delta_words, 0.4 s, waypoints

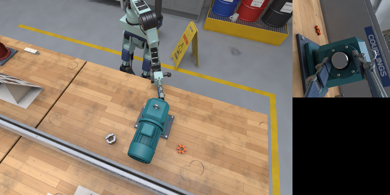R 99 893 541, 10 0 -100, 0 -100 0, 56. Base. Camera 1018, 0 86 52, 100 0 0

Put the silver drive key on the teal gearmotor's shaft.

R right 1 away 21 tipaway 0 open 5 B500500500
